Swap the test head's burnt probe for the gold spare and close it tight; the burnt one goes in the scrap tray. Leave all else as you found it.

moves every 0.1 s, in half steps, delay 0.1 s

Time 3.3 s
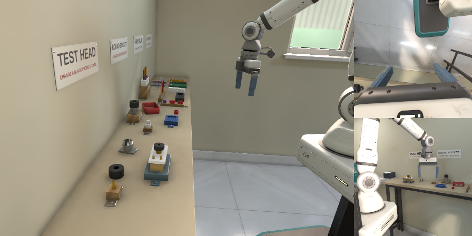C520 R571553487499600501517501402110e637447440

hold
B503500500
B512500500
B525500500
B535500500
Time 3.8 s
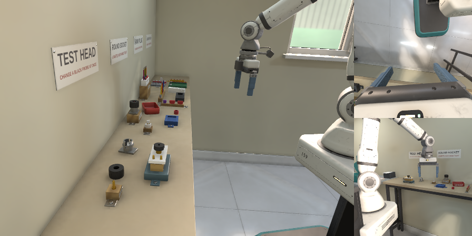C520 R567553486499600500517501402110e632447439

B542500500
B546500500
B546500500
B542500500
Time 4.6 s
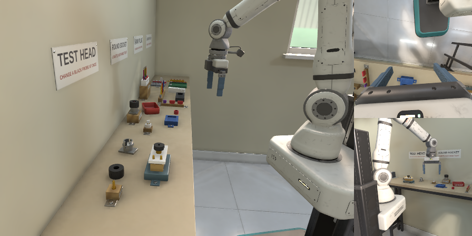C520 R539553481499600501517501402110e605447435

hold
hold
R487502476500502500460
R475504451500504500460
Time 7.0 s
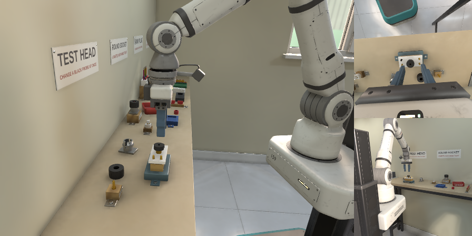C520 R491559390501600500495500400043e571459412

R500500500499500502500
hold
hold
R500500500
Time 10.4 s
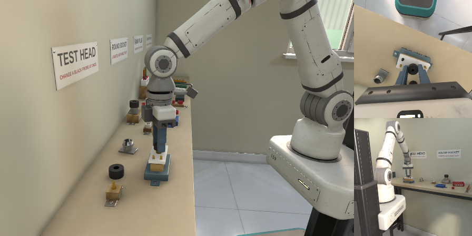C520 R489573394500600501556500417027e564462412

R501500498498384499500
R501500498498384499500
R501500498496384499500
R501500498497384497500
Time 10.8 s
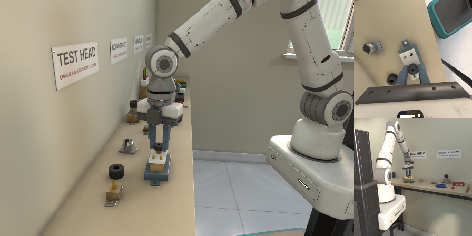C520 R489573394499600500599501484027e565462412

R501500498499384497500
R501500498499384497500
R501500498499384497500
R501500498499384497500
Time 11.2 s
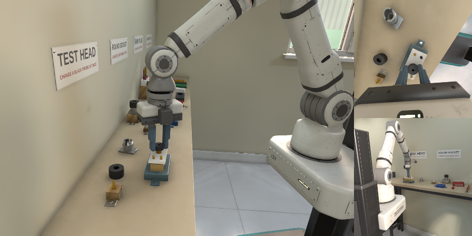C520 R489573394499600500579501561027e565462412

R501500498499384497500
R501500498499384497500
R501500498499392497500
R501500498501430498500
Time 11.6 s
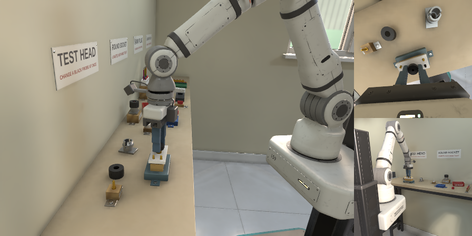C520 R489573394500600500512500599027e565462412

R501500498500472500500
hold
R501500498500500500500
hold
R500500500500500500510
R500500500500500500507
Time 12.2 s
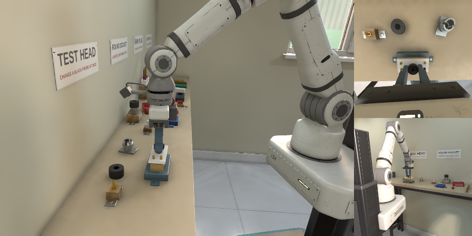C520 R489573394500600500499500600027e565462412

hold
hold
R500500500500508500500
R500500500500548500500
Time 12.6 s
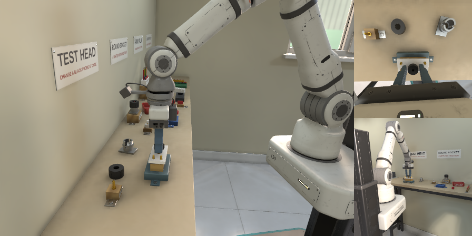C520 R489573394500600500499500600034e564462412

R500498500500590500500
R500498500502612501500
R500498500502618501500
R501500498500618500500
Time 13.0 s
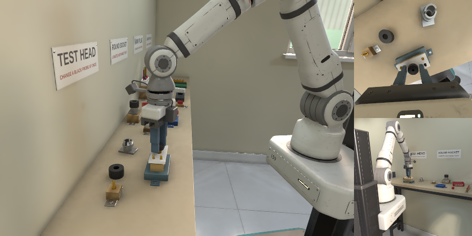C520 R489573394500600500557500582034e564462412

R500500500500618500500
R500500500502618501500
R500500500502618501500
R502500501500618500500
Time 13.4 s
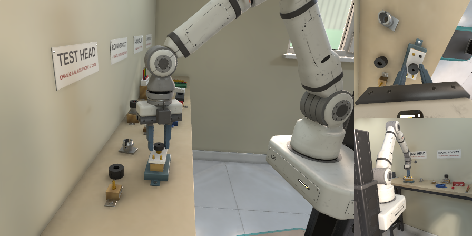C520 R489573394500600500599500513034e564462412

R502500501500618500500
R500500500500620500500
R500500500502618501500
R500498500503618499500
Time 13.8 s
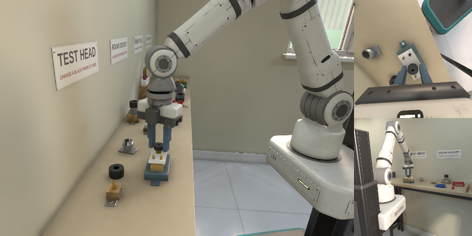C520 R489573394500600500576500435034e565462412

R500498500500618500500
R500500500500618500500
R500500500500618500500
R500500500502618501500
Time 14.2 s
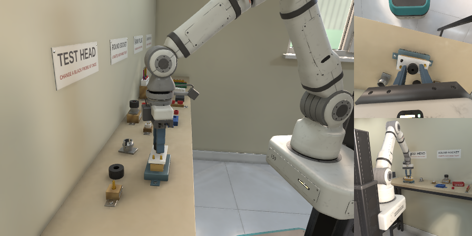C520 R489573394500600500504500400034e564462412

R500500500502618501500
R502500501502618501500
R500498500500618500500
R500500500500618500500
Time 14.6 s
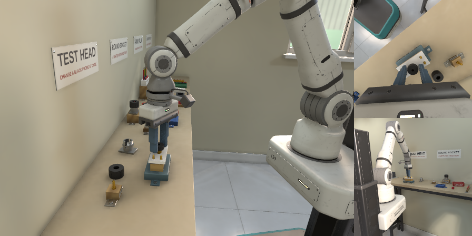C520 R489573394500600500429500430034e564462412

R500500500500620500500
R500500500502620501500
R500498500502618501500
R500500500502618501500
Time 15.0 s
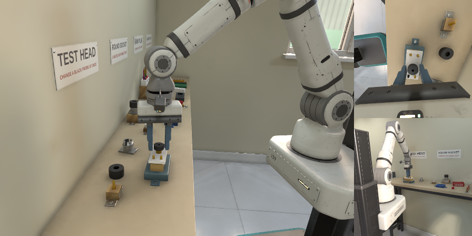C520 R489573394500600500400500506034e564462412

R500500500502618501500
R500500500502618501500
R500498500500610500500
R502500501500572500500
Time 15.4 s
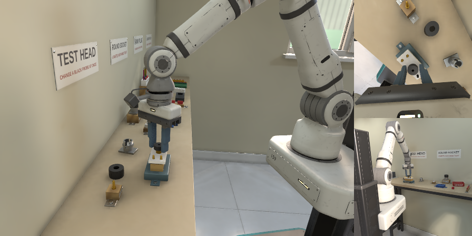C520 R489573394500600500437500578034e564463412

R500500500500530500500
hold
R500498500500500500482
hold
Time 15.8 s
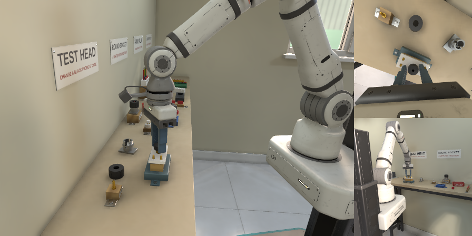C520 R489573394501600500456500590034e564463412

hold
hold
R500500500500492500500
R500500500499452502500
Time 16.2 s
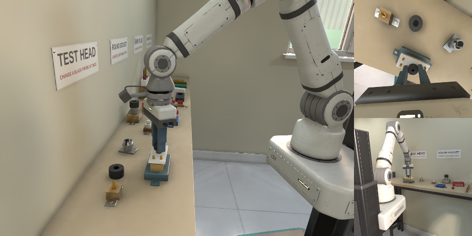C520 R489573394501600500456500590027e564463412

R500500500499410502500
R500500500498388499500
R500500500498382499500
R500500500498382499500
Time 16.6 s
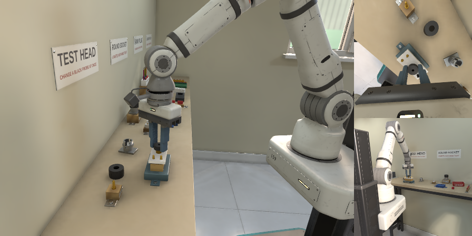C520 R489573394500600500412500548027e564462412

R500500500498382499500
R500500500498382499500
R500500500498382499500
R500500500499382497500
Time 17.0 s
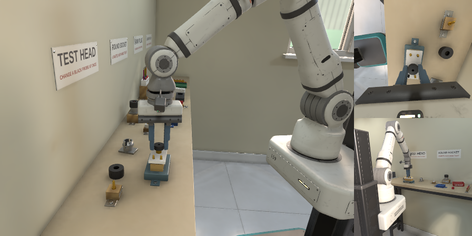C520 R489573394499600501406500467027e565462412

R500500500499382497500
R500500500499382497500
R498500499499382497500
R498500499499380497500
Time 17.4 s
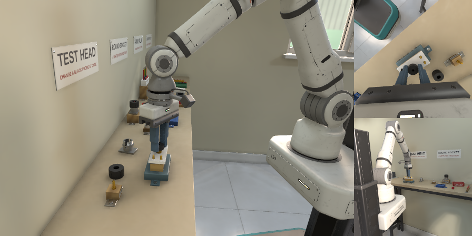C520 R490573394500600500461500408027e565462412

R498500499498380499500
R498500499498382499500
R498500499498382499500
R499500497498382499500
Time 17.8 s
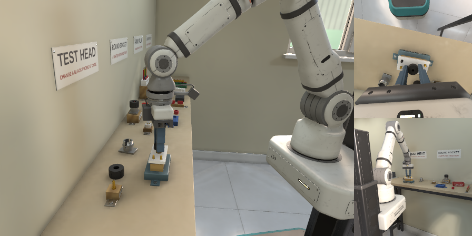C520 R490573394500600501542500409027e565462412

R499500497498382499500
R499500497496382499500
R499500497496380499500
R499500497497380497500
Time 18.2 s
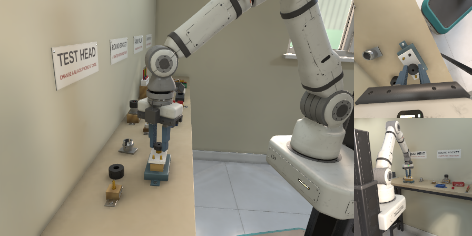C520 R489573394500600500595501470027e565462412

R501500498499382497500
R501500498498382499500
R501500498498382499500
R501500498499382497500
